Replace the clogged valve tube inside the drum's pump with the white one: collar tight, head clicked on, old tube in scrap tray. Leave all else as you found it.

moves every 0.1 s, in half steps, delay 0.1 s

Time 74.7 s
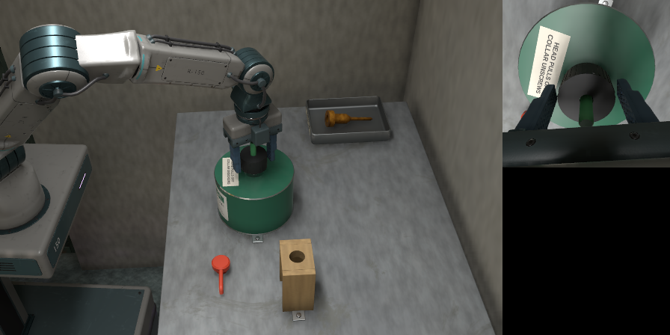C542 R495713485500600500588500547069e418625452

R500500500500500500460
R500500500500500500460
R500500500500500500460
R500500500500502500490
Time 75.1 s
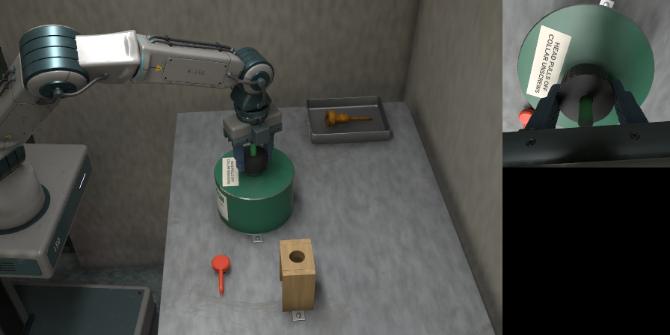C542 R495713485500600500588500547055e418625452

R500500500498526501490
R500500500500570500490
R500500500500604500500e496486527
R500500500498618501500
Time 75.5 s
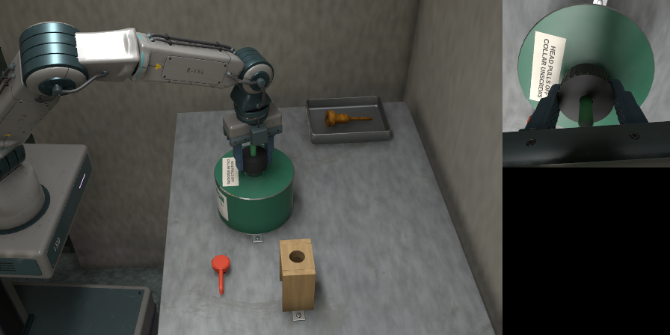C542 R495713485500600500600500508055e418623455

R500500500498620501500
R503500501498620501500
R503500501498620501500
R503500501499620503500
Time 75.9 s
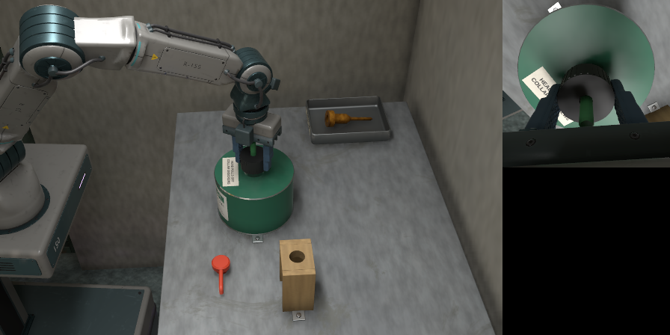C542 R494713485501600500574500432055e417620462

R503500501501620502500
R504500500500620500500e500496526
R504500500498620501500
R504500500501620502500
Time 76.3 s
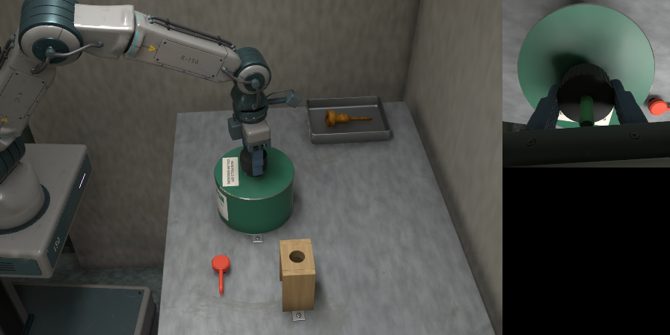C542 R494713485500600500499500400055e416618468

R503500498500620500500
R503500498498620501500
R503500498500620500500
R503500498500622500500
